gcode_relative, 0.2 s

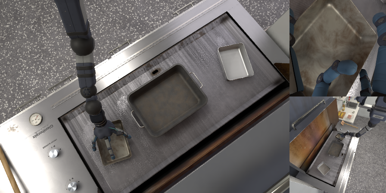R 455 -208 153, 61 -16 -78, -27 -96 -1, 150, tips 0 -98 141, 86 0 147, 0 86 146, 21 0 94. Base. Camera 571 -81 1275, -19 13 -97, 55 83 0

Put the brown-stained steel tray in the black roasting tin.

M100 (thumb) 0.0 2.2 0.7
M100 (middle) 0.0 -4.4 0.3
